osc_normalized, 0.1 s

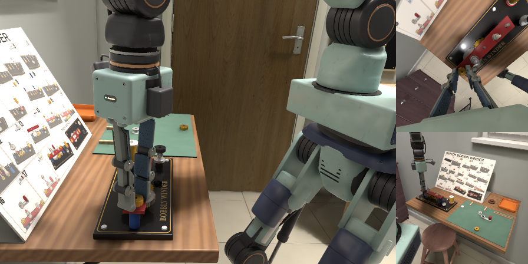R 554 78 875, 0 0 -100, -83 -56 0, 24. Base. Camera 689 492 1137, -46 -81 -35, -88 47 7

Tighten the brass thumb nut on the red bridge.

[0.002, 0.004, -0.001, 0.006, 0.004, -0.319, 0.72, 0.000, 0.000, 0.000]
